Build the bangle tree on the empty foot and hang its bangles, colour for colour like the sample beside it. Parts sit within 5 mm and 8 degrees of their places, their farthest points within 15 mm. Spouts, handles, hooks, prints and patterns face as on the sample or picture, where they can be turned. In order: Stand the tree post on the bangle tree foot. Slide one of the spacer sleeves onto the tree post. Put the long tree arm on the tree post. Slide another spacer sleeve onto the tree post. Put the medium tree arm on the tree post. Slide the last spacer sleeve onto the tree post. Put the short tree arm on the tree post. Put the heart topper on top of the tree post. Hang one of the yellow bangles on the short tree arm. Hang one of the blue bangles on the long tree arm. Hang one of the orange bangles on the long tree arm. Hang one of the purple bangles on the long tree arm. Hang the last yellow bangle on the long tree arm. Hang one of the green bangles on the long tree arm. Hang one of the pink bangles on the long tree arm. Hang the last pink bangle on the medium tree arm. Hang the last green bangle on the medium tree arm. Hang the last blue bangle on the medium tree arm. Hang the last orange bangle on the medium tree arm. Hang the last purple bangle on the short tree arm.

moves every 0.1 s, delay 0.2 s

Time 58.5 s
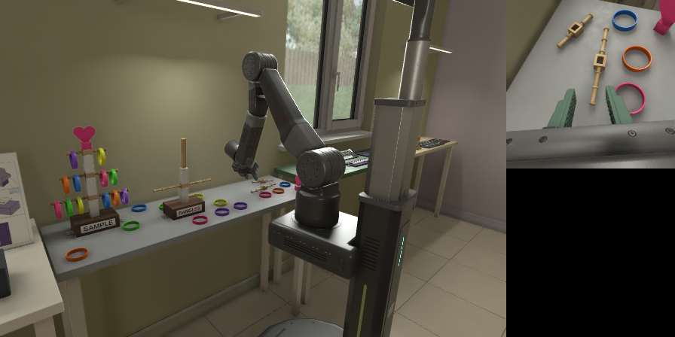C516 R503613603534572561588499452040e505486539

R521510521501511500500
R514506514501507500500
R507502507501504500500
R503500502
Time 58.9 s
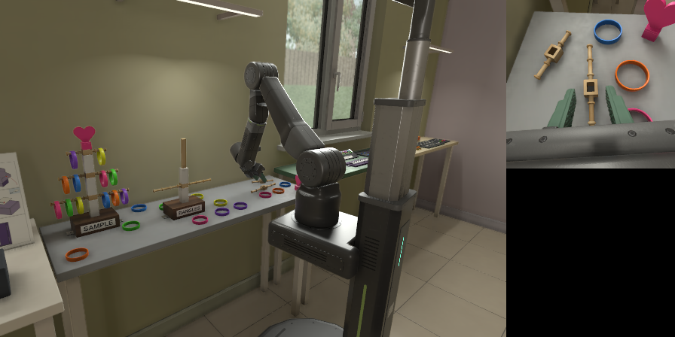C516 R513618614546571554576499436040e507493550

hold
hold
hold
hold
hold
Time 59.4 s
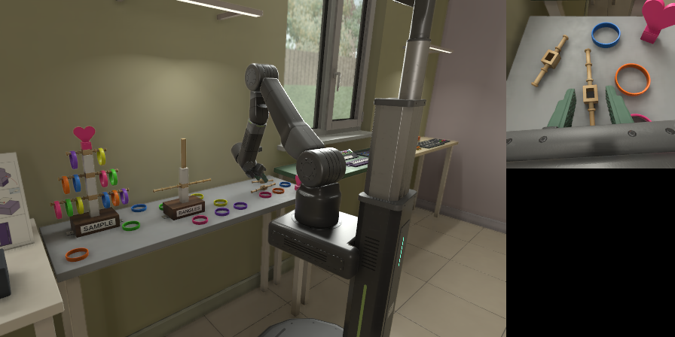C516 R515618616547571553575500434040e507495551

R499499499
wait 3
R502507501
R504515504
R506520507
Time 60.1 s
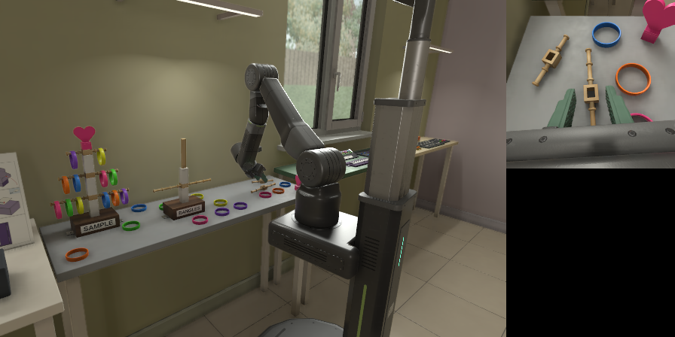C516 R514618616547571553575500434040e507495551

R507521507501501500500
R505516505
R503510503
R502505500
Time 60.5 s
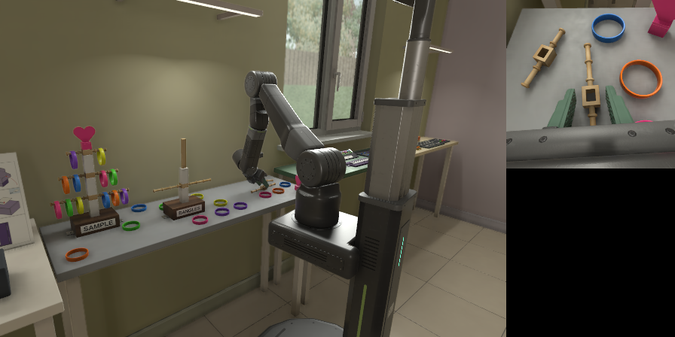C516 R517627619547570553574500433040e507501557

hold
hold
hold
R500499499500500500460
hold
